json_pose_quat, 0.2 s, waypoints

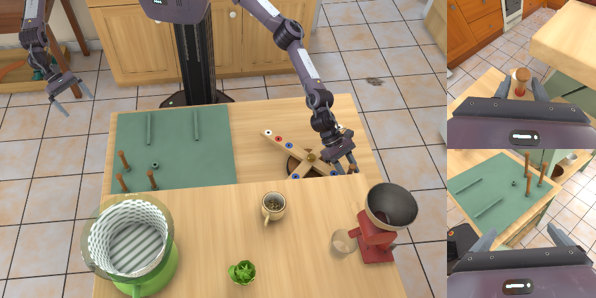R 528 -272 190, 31 63 -71, 92 -38 6, 110. L 583 768 128, 52 60 -61, 75 -66 0, 44. Camera 1347 530 1268, -55 -16 -82, -23 97 -3
{"right": {"position": [0.528, -0.272, 0.190], "rotation": [0.187, -0.761, -0.525, -0.333], "gripper": 0.110}, "left": {"position": [0.583, 0.768, 0.128], "rotation": [0.185, -0.816, -0.371, -0.403], "gripper": 0.044}}

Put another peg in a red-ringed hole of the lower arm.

{"right": {"rotation": [0.188, -0.761, -0.524, -0.334]}, "left": {"position": [0.583, 0.768, 0.127]}}
